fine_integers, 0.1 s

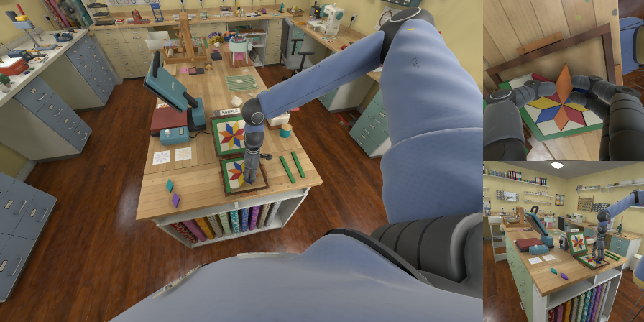R 557 -163 23, 1 0 -100, -92 39 -1, 22, tips 0 -24 159, 15 21 161, -15 21 160. Base. Head -12 52. Camera 130 -22 714, 59 -13 -80, -22 -98 0
55655,-16326,2345,-17353,26096,-64,2238,0,-2398,15868,1517,2109,16062,-1517,2070,16018,0,0,0,-2174,9162

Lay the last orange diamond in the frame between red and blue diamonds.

55663,-16312,2376,-17357,26095,-65,2563,0,-2598,15868,1517,2309,16062,-1517,2370,16018,0,3,-2,-2168,9162
